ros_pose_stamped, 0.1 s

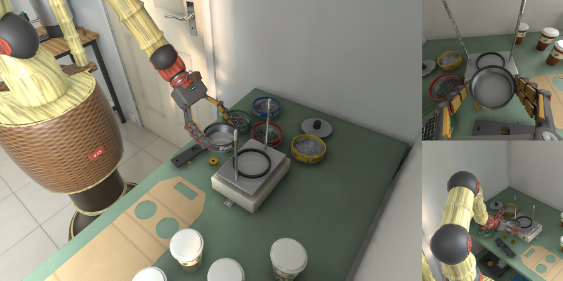R 572 215 125, 74 -10 -66, -13 -99 0, 103. Base. Camera 943 -265 675, -47 56 -69, 81 59 -7
pose: {position: {x: 0.5717, y: 0.2151, z: 0.1255}, orientation: {x: 0.909, y: -0.060, z: 0.411, w: 0.029}}
gripper: {position: 0.1033}
base: {forward: 0.0000, left: 0.0000, turn_left: 0.000}

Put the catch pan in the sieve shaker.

pose: {position: {x: 0.5801, y: 0.2145, z: 0.1259}, orientation: {x: 0.909, y: -0.060, z: 0.412, w: 0.029}}
gripper: {position: 0.0910}
base: {forward: 0.0000, left: 0.0001, turn_left: 0.000}
